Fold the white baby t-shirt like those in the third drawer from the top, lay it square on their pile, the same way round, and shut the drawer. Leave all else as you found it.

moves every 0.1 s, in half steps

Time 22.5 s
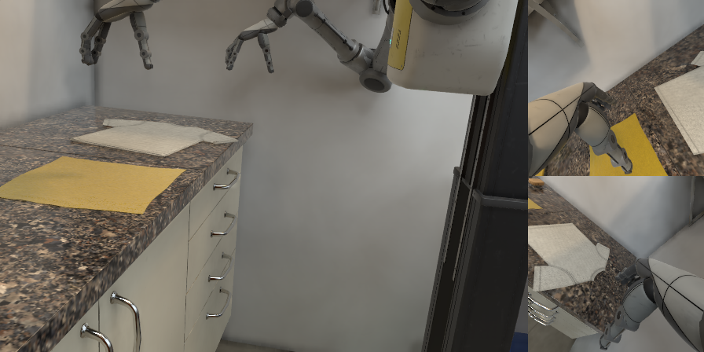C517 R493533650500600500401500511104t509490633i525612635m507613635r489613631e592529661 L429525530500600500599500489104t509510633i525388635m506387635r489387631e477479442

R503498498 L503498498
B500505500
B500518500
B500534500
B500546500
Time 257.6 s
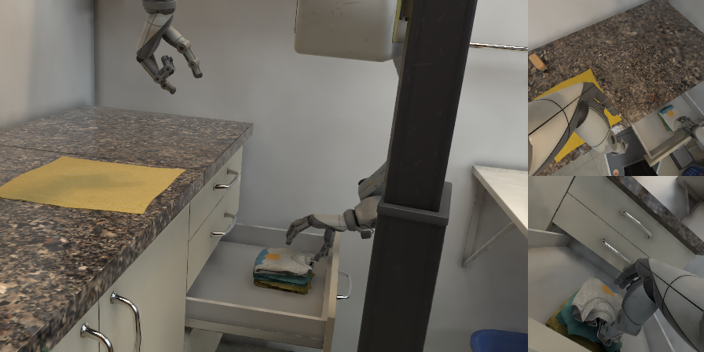C517 R543656607455589506412454514079t511503634i524599635m507599636r488599631e606547569 L462531525561577517579443475033t513483634i516416635m507453580r489456571e419481430

R504488499501500499500
R504488499
R504488499
R503490500
hold
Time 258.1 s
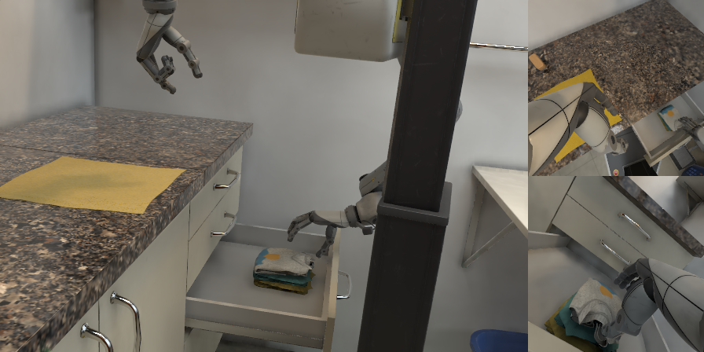C517 R544654607455589507412455513079t511503634i524599635m507599636r488599631e609545567 L462531525561577517579443475033t513483634i516416635m507453580r489456571e419481430

hold
hold
R501496501
R501490504
R504482510
R506476517500502503500
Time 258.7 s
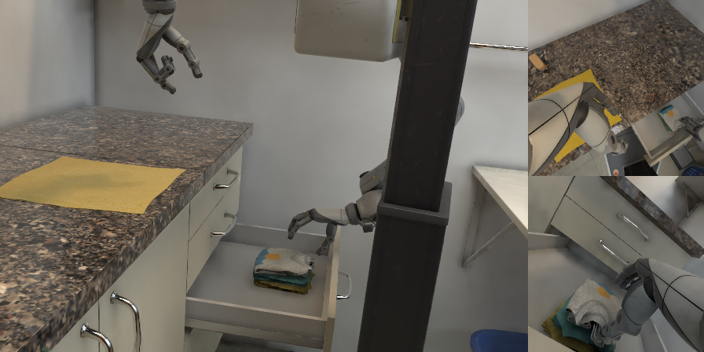C517 R544652609455589507412455513079t511503634i524599635m507599636r488599631e611544568 L462531526561577517579443475033t513483634i516416635m507453580r489456571e419481430

R507474524
R507474530500500503500
R507478533500500503500
R506482534501500504500e503494525
R506486537501500504500
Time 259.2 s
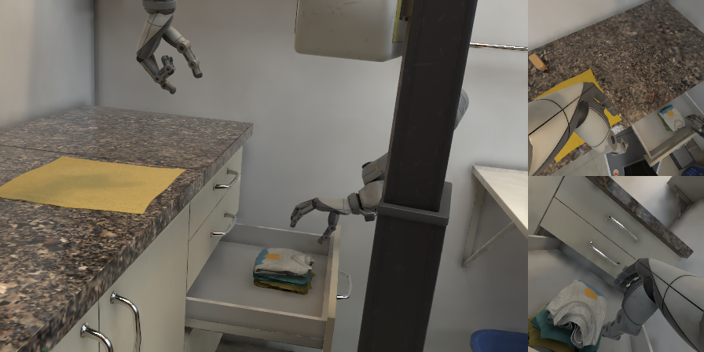C517 R545646616453588507413453514079t511503634i524599635m507599636r488599631e613542572 L462531526561577517579443475033t513483634i516416635m507453580r489456571e419481430

R506486540
R506490537500500503500
R506494534
R504496524
R503498514501500501500
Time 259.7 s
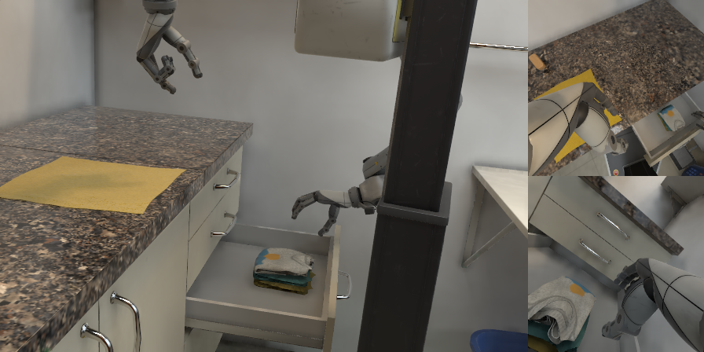C517 R547644626451587507414451514079t511503634i524599635m507599636r488599631e612542578 L462531526561577517579443476033t513483634i516416635m507453580r489456571e419481430

hold
hold
R501498499
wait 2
R501498496
R501498493
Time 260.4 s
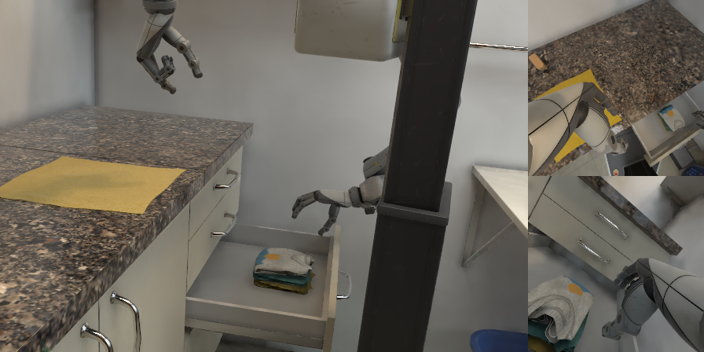C517 R547644627451587508414450514079t511503634i524599635m507599636r488599631e611542578 L462531526561577517579443476033t513483634i516416635m507453580r489456571e419481430

R500500489
R499500487
R499500487
R501500487
R501500487
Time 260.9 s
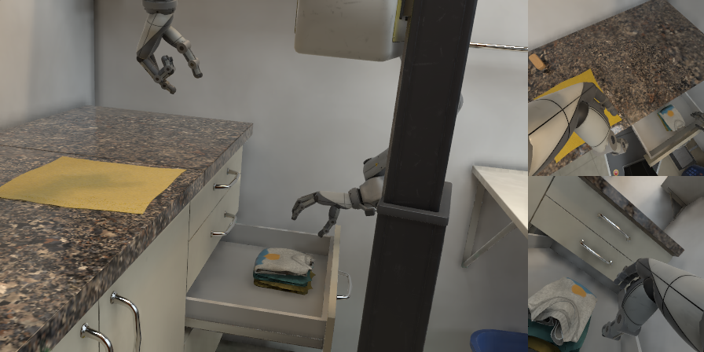C517 R546644624451587508414450514079t511503634i524599635m507599636r488599631e612542576 L462531526561577517579443476033t513483634i516416635m507453580r489456571e419481430

R501500487
R500500486
R500500486
R499502487
R500502489
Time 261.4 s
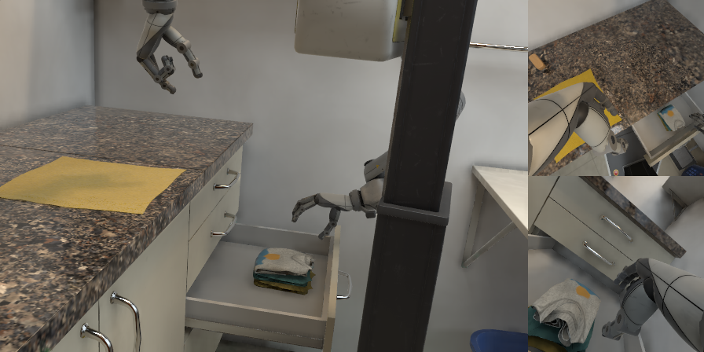C517 R546645621451587508414450513079t511503634i524599635m507599636r488599631e612542574 L462531526561577517579443475033t513483634i516416635m507453580r489456571e419481430

R500502489500502503500
R500502489e500500497
R499502487
R501504487
R501504487
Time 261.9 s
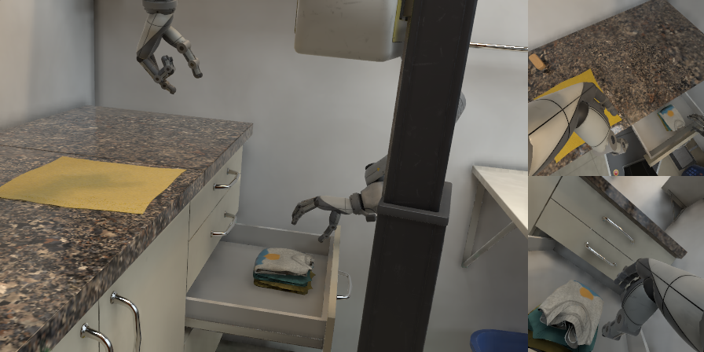C517 R546646618450586508415449514079t511503634i524599635m507599636r488599631e612543572 L462531526561577517579443476033t513483634i516416635m507453580r489456571e419481430

R500504489
R500504489
R500504489
R500506489
R500506489
